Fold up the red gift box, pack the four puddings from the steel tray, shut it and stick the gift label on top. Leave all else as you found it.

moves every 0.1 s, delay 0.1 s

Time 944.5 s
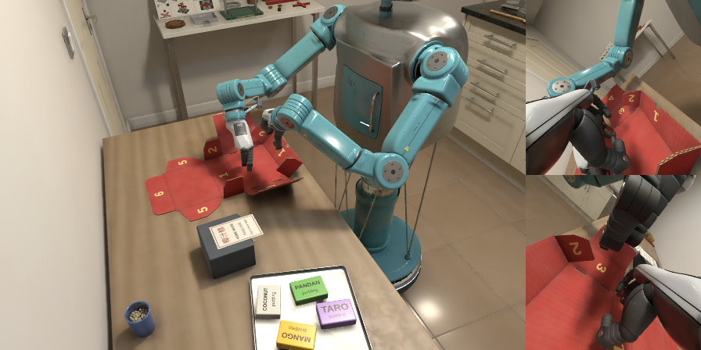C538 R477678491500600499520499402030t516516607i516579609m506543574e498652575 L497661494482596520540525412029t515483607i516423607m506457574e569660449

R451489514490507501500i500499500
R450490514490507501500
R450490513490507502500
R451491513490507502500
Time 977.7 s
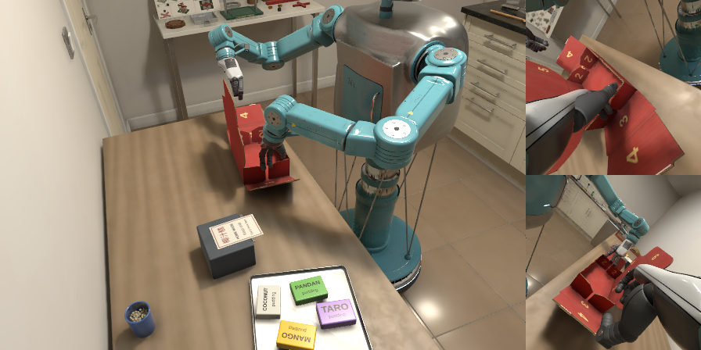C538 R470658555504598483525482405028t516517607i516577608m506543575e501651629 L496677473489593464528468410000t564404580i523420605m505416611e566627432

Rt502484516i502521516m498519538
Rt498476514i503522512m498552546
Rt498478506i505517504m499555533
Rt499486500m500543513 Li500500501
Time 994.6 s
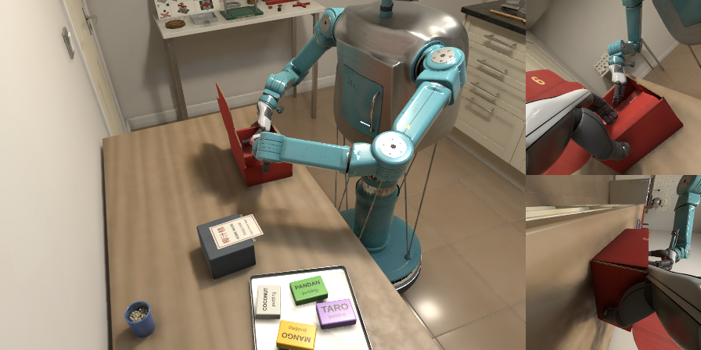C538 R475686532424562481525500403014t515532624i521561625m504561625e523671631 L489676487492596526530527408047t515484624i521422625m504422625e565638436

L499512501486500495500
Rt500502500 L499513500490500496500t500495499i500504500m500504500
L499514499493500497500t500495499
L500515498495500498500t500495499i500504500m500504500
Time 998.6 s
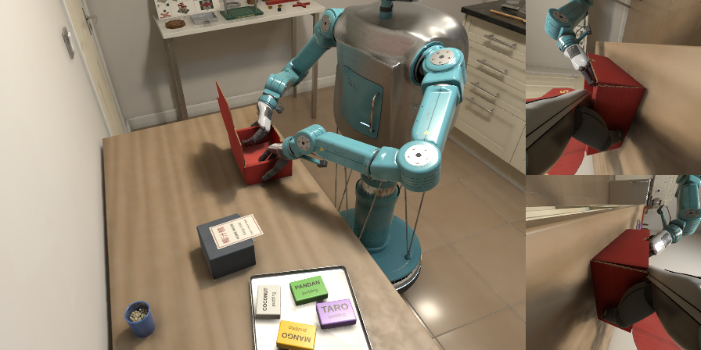C538 R475686532424562480525500403014t515532624i521561625m504561625e523671632 L491686484440577480532500405004t515463623i521444624m504443624e580641427

Rt500503500 L501504502493500519500t503476489i499511495
L500507502495501513500t503474488i499513495m500508496
L500514501497501507500
Rt502504499 L499519500i499513495m500506497
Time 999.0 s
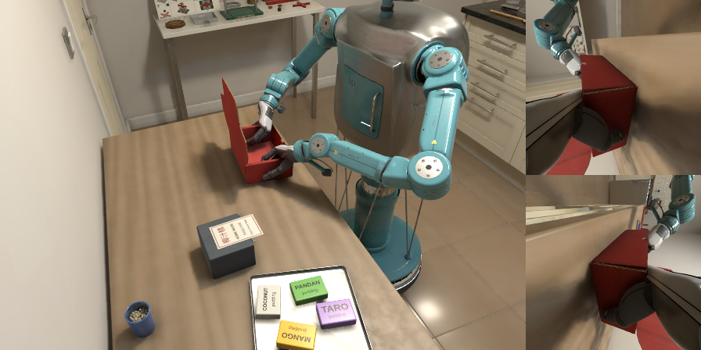C538 R476686532424561480525500403014t514532625i521561625m504561625e524671632 L491686484425562475532501405004t516464623i521445623m504444624e588649428

L499522500
Rt502504499 L499521500
hold
hold
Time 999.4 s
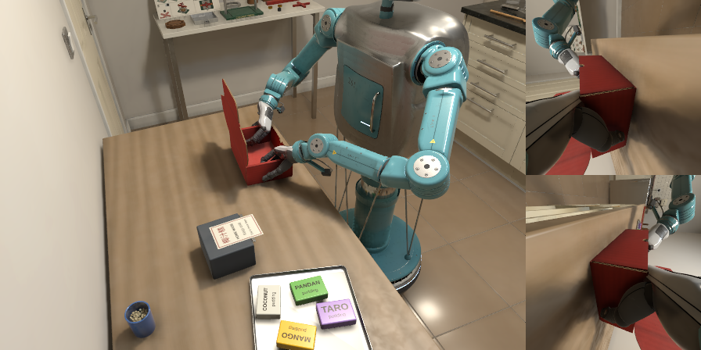C538 R476686532424562481525500403014t516532625i521561625m504561625e523671631 L491687484427564475532500405004t515465624i521446623m504445623e587648428

Rt500504499
hold
Rt499500499i500504500m500503500 Lt502485495i500506497m500503499
Rt499499499 Lt501500500i500501500m500501500
Lt500501500i500499500m500499500
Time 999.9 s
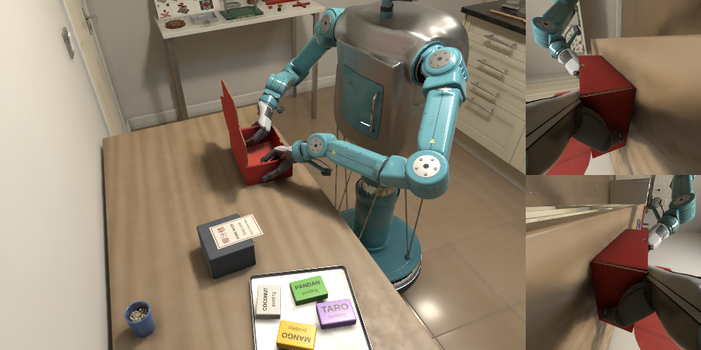C538 R476686532424562481524500403016t516532624i521563625m504563625e523671631 L491687484428565475532500405005t515465624i521446623m504445624e587648428

Rt499499500 Lt500501500i500498500m500498500
Rt499499500 Li500497500m500496500
Rt500498501 Lt500500499i500496500m500496500
Lt500501499m500496500
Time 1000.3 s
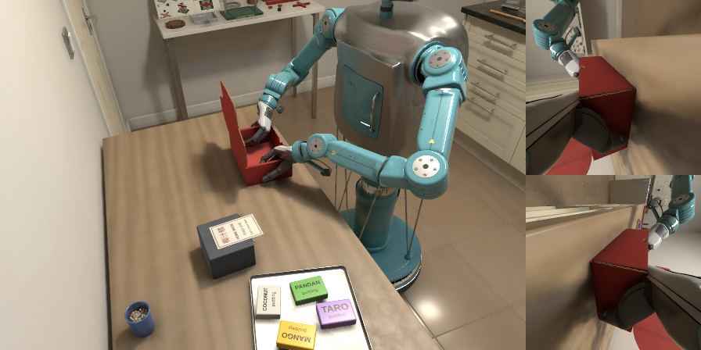C538 R475686532424562481525500403019t515531624i521565625m504564625e523672631 L491687485427564476531501405012t514470625i521444623m504443623e587648428

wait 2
Li500499500
Lt501498499
hold
R497509501 L500513496
R496507502 L500506496
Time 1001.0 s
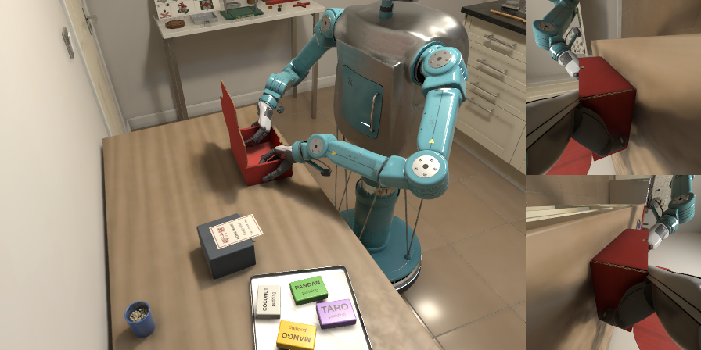C538 R475686532424562481525500403020t515529625i521565625m504564625e523672631 L491687485427564476531501405016t515471623i521441623m504439624e587648428

R495503503500498501500 L500500496498500504500
R495498503502494495500 L499495496501500499500t500498500
R495487503504494488500t500497500i500503500m500503500 L499485497505499491500t500503501i500494501m500495501
R497473501506497481500 L499472498508498482500i500493501m500494501
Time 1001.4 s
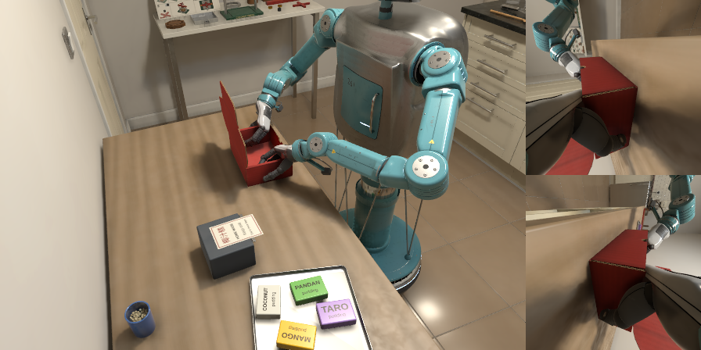C538 R475686533427565479528501404020t515529625i521565625m504564625e520669632 L491686484428565476531500405015t515470623i521441623m504439624e587647427

R500465500508501476500m500503500 L500463498510498476500i500493501m500494501
R500463501509502474500 L501461498511498473500i500496501
R500464506509504474500 L505462495512497473500
R500466511507507475500 L510464490512494474500
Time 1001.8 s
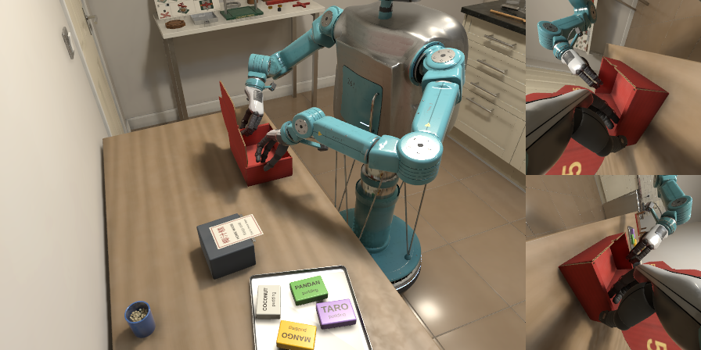C538 R475674534451586485528500404026t515526625i521568626m504567625e505659626 L492673484453587483535500406025t515473624i521434625m504433625e577632425

R500469517506510476500 L516466485512491476500
R500472523506513477500 L520467480513489477500
R498474527504516479500 L525469477511484482500t500507500i500494500m500494500
R496476530503520483500 L529472478507478489500t500512500i500488500m500488500
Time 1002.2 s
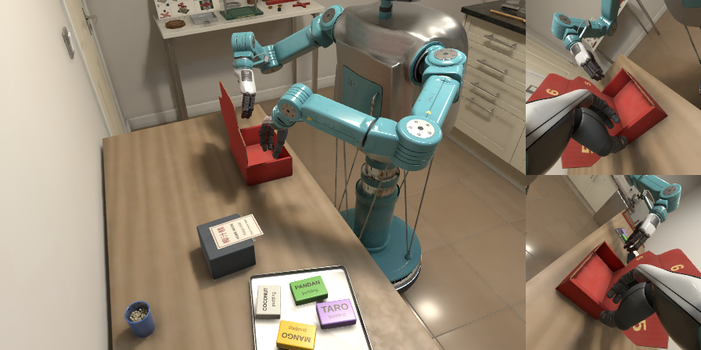C538 R477661541483599497515499401026t515526625i521568626m504568625e498651622 L499659478488599495545501411026t515474624i521433625m504433625e575622425

R495478531502524489500 L532475480503473494500t500517500i500484500m500483500
R494481531501526495500 L533476481502472498500t500516500i500484500m500484500
R493484531500527499500e509491527 L525482485501478500500i500490500
R492485531500527500500 L513492492500488500500
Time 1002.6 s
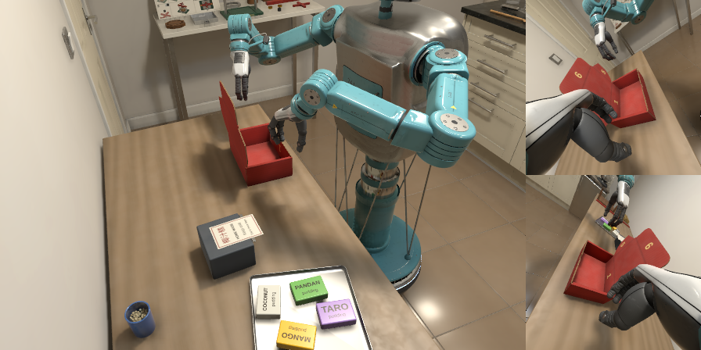C538 R476651554501600500482500402026t515526625i521568626m504568625e498646631 L512647469500600500574500432058t515489624i521417625m504416625e589616418

R491485531500528500500
R490485531500528500500
R493487524500521500500
R497494512501510500500
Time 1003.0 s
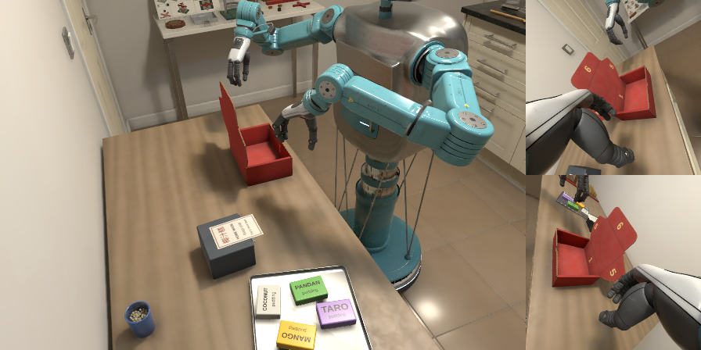C538 R473645567500600499445500416026t515526625i521568626m504568625e503641642 L515645467499600500581500441068t515495624i521412625m504412625e594615417

R499499503501503500500
hold
hold
hold
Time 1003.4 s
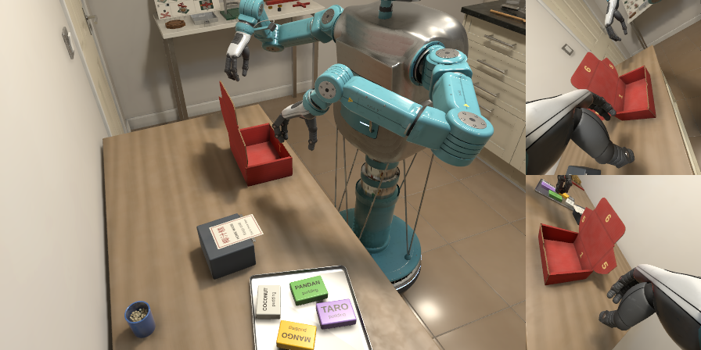C538 R473643570500600500437500422026t515526625i521568626m504568625e504639644 L515645467500600500580500441068t515495624i521412625m504412625e594615417

hold
L500500500
R501500500
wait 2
L500500500
hold
B500501499
B503509490
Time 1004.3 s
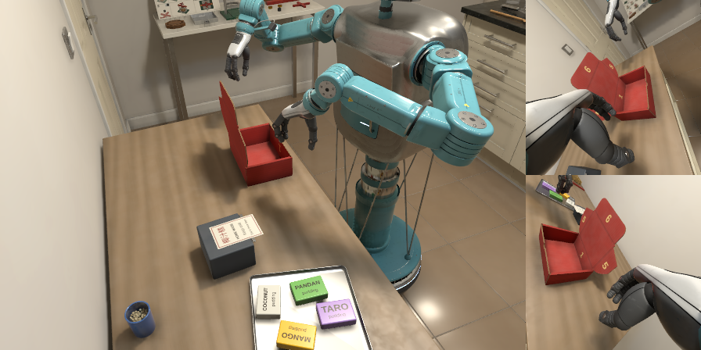C538 R473643570500600500438500422026t515526625i521568626m504568625e504639644 L515645467500600500580500441068t515495624i521412625m504412625e594615417

B508523474
B512534462
B512537460
B509529469
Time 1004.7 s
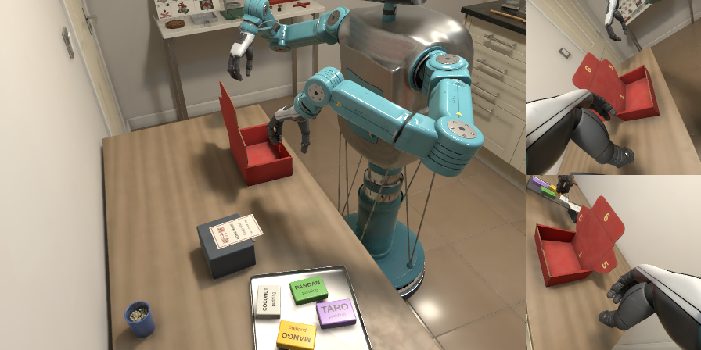C538 R476643570500600500431500427026t515526625i521568626m504568625e511639641 L509645463500600500575500434068t515495624i521412625m504412625e586615409

B504513485
hold
hold
hold
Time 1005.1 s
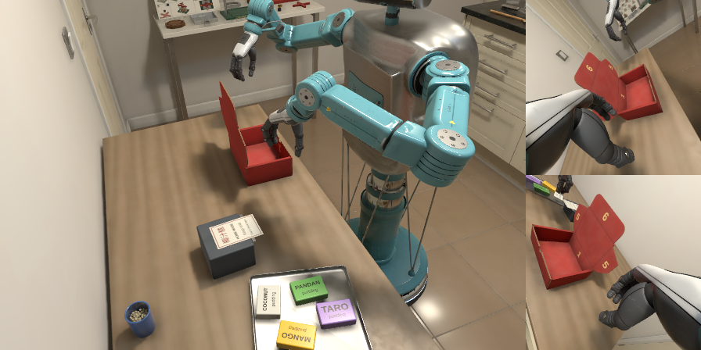C538 R478643569500600500428500430026t515526625i521568626m504568625e518639638 L506645461500600500572500431068t515495624i521412625m504412625e578615402

hold
hold
hold
L500500493500487500500t500497500i500502500m500503500
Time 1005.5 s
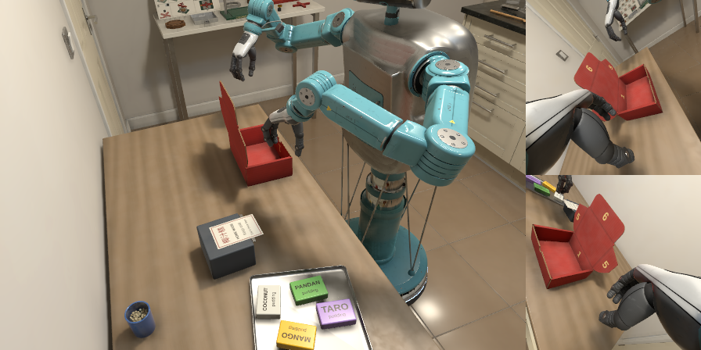C538 R478643570500600500429500430026t515526625i521568626m504568625e518639639 L507645461500600500572500431068t515495624i521412625m504412625e579615402

L501500485500473500500t500494500i500503500m500501500
L501500481500467500500t500498500i500502500m500502500
L501501480500467500500
L501502476500467500500
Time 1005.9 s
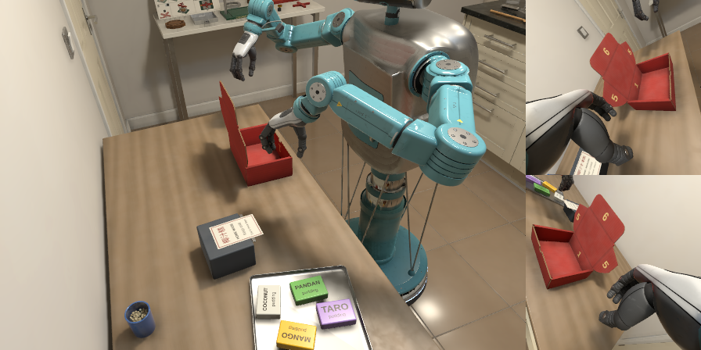C538 R478643569500600500429500430026t515526625i521568626m504568625e518639639 L507645455500600500592500461062t515491624i521414625m504413625e583614401

L502504470500467500500
L502508460500467500500
L502512450500468500500
L503516441500471500500e521502497
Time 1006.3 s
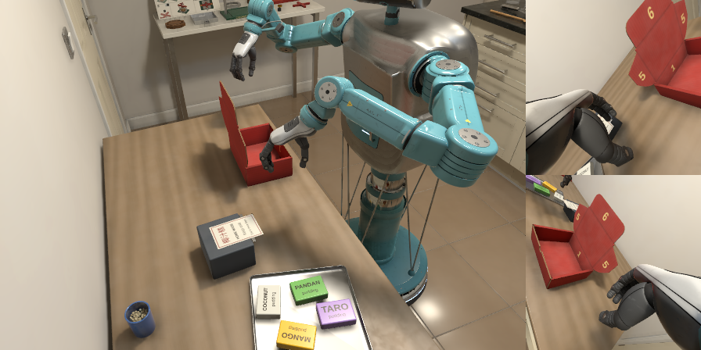C538 R478643569500600500429500430026t515526625i521568626m504568625e518639639 L507648441500600500600500508063t515492624i521414625m504414625e587614399

L503518438500473500500e521502497
L503518437500473500500e517503498
L503518437500473500500e511504499
L503517436499473500500
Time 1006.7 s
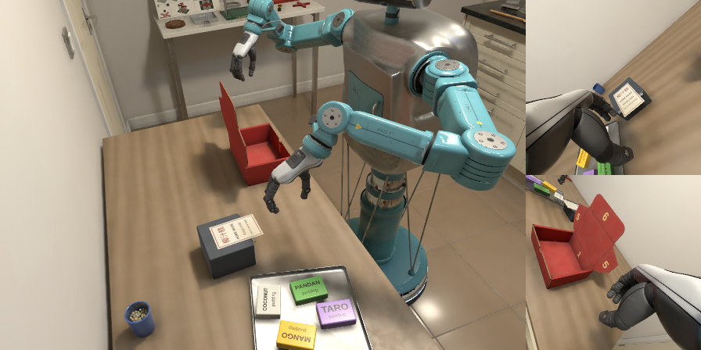C538 R478643569500600500429500430026t515526625i521568626m504568625e518639639 L507654419500600501591500542063t515492624i521414625m504414625e595615398

L503518436499474500500
L503518437499474500500
L503518437499474500500
L503518437499473500500
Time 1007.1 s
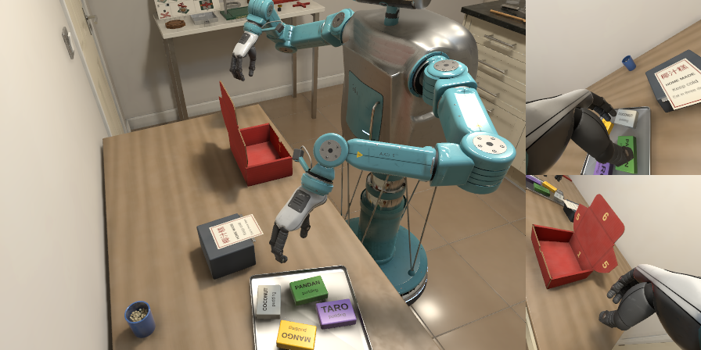C538 R478643569500600500429500430026t515526625i521568626m504568625e518639639 L507662392500600501568500573063t515492624i521414625m504414625e596617398

L502518437500473500500e479504503
L502518437500473500500e473504505
L502516442499476500500e469505506
L501511464499485500500
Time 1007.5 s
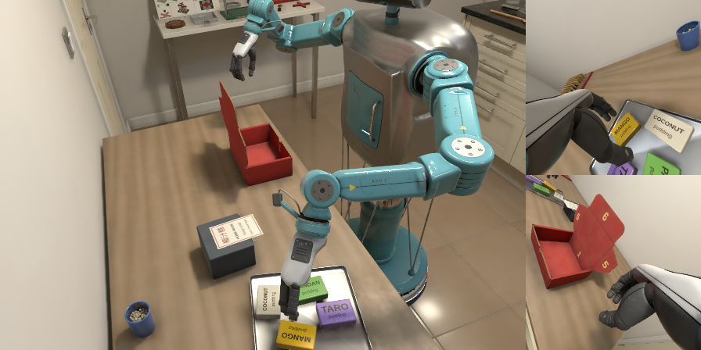C538 R478643569500600500428500430026t515526625i521568626m504568625e518639639 L507670362500600501531499595063t515492624i521414625m504414625e588619400

L499504487499494500500
L499499499
hold
hold
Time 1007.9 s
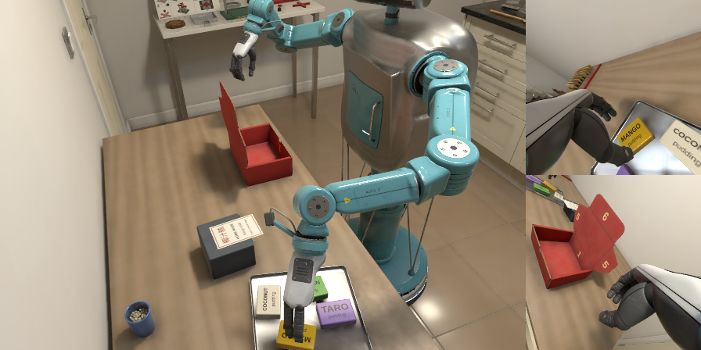C538 R478643569500600500429500430026t515526625i521568626m504568625e518639639 L507672356500600500522500598063t515492624i521414625m504414625e583620401

L499513499499499500500
L500525498498498501500
L500530498
L500526499t500496500i500503500m500503500
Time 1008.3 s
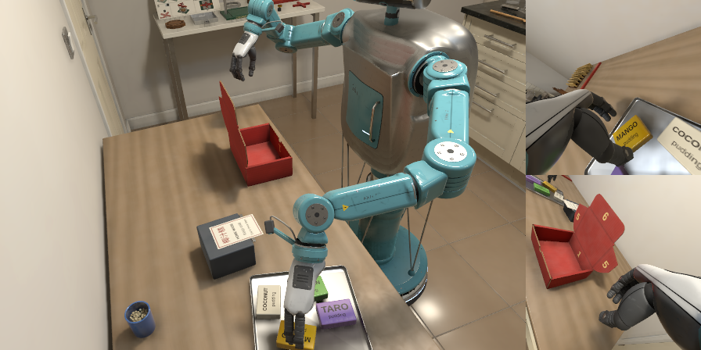C538 R478643569500600500429500430026t515526625i521568626m504568625e518639639 L507678355499600498520502598063t515492624i521414625m504414625e582622401

L500521501t500494500i500505500m500505500
L500516501i500505500
L500510500t500495500i500505500m500505500
L500506500t500496500i500505500m500505500
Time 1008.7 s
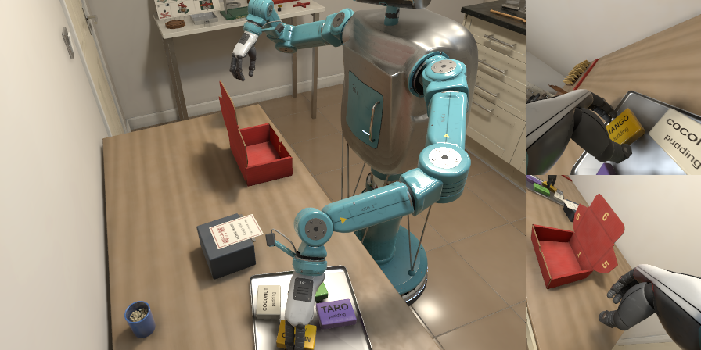C538 R478643569500600500429500430026t515526625i521568626m504568625e518639639 L507686355499600498520502598053t515487624i521419625m504418625e582626402

Lt500496500i500505500
Lt500500501i501500500m500499500
Lt500496500i500502500m501500500
Lt500492499i500504500m500502500
Lt501489498i500506499
Lm500503500
Lt501490499i500508499m500505499
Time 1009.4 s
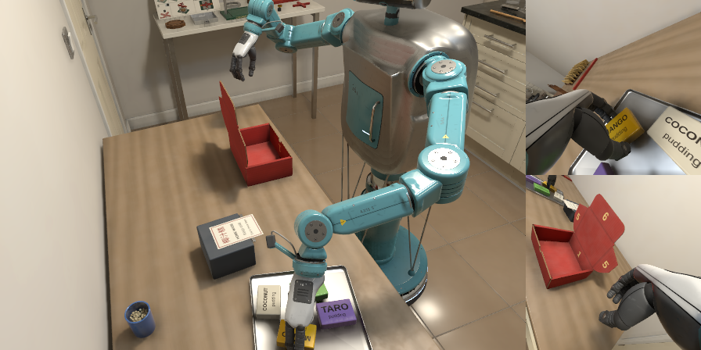C538 R478643569500600500429500430026t515526625i521568626m504568625e518639639 L507687355499600498520502598047t515484624i521422625m504421625e581627402

hold
hold
L500479500
L500459502
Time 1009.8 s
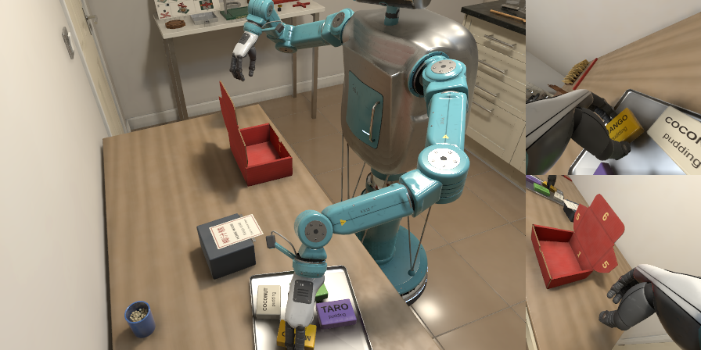C538 R478643569500600500429500430026t515526625i521568626m504568625e518639639 L507687355499600498520502598045t515483624i521423625m504422625e581627402

L499451511500503500500e509479495
L498458524500506500500
L498472541500510500500
L497486556500513500500
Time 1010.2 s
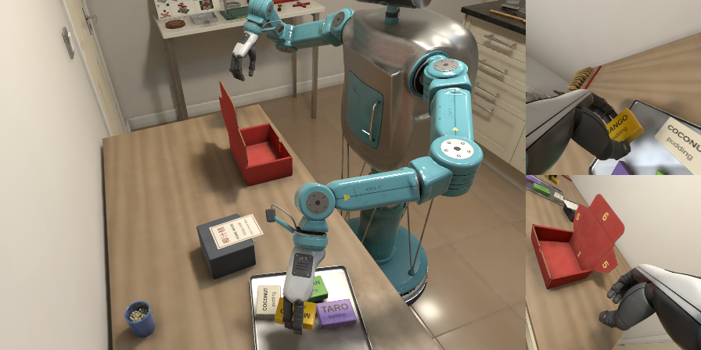C538 R478643569500600500428500430026t515526625i521568626m504568625e518639639 L506670360499600498524502597045t515483624i521423625m504422625e585620400

L497494563500515499500
L497497565500516499500
L497498565501516500500e504498499
L496498565501516500500e498498500
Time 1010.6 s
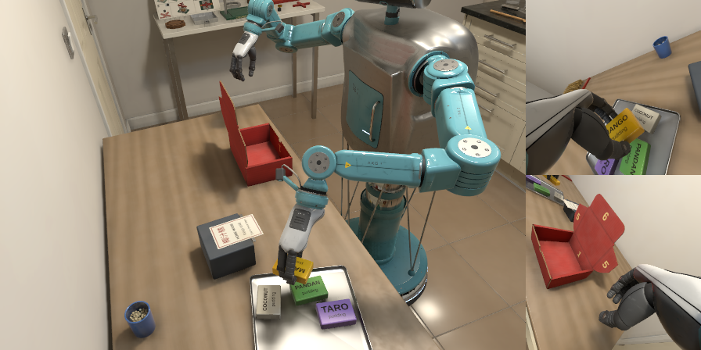C538 R478643569500600500429500430026t515526625i521568626m504568625e518639639 L507666384499600497543503590045t515483624i521423625m504422625e591619399

L496498565501515499500e492499501
L496497566501516500500
L496498566501516500500
L496498564501516500500
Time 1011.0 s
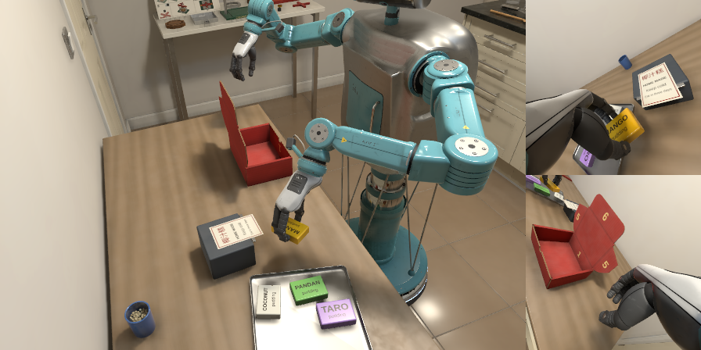C538 R478643569500600500429500430026t515526625i521568626m504568625e518639639 L506665411498600498562503578045t515483624i521423625m504422625e589619399

L496498564501515499500
L496497565501516499500e469501509
L494498565500516500500e464500512
L491498563500516500500e461501516
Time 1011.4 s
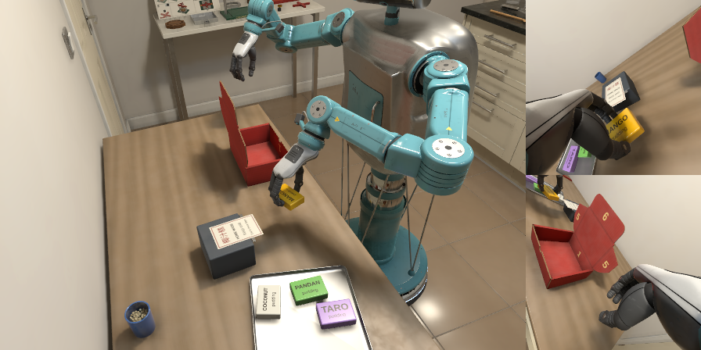C538 R478643569500600500429500430026t515526625i521568626m504568625e518639639 L506664438498600499578502562045t515483624i521423625m504422625e579620402

L487499563501516500500e458503520
L484499562501516500500e457503524
L482501560500515500500e457503529
L481501558500512500500e458502533
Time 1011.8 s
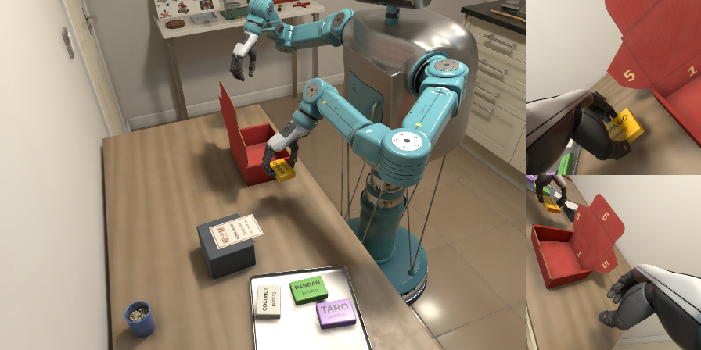C538 R478643569500600500429500430026t515526625i521568626m504568625e518639639 L503663465498600499591502542045t515483624i521423625m504422625e562621412

L481502553501507500500e461503535
L481503549501504500500e465503537
L481503547e468503539
L481503547e471502541
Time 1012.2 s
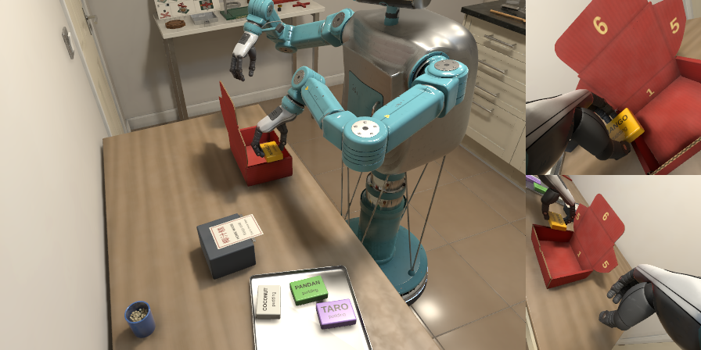C538 R478643569500600500429500430026t515526625i521568626m504568625e518639639 L496664488498600499595502531045t515483624i521423625m504422625e546622427

L481504546e474502543
L480504546e477501544
L481504546e480500546
L482503543e484496543
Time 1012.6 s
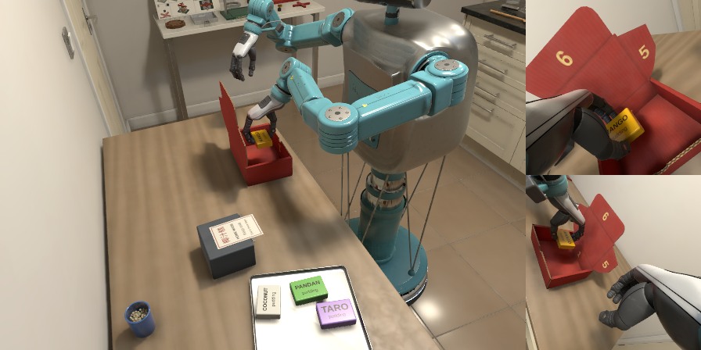C538 R478643569500600500428500430026t515526625i521568626m504568625e518639639 L489666508499600499595502530045t515483624i521423625m504422625e536623446

L489501527e491494527
L496500510
hold
L500500499
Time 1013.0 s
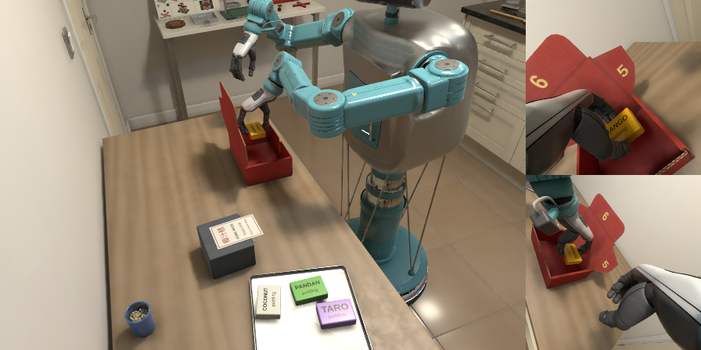C538 R478643570500600500429500430026t515526625i521568626m504568625e518639639 L484667520498600499595502530045t515483624i521423625m504422625e532621458

hold
L500510500
L500528499500499500500
L500541499
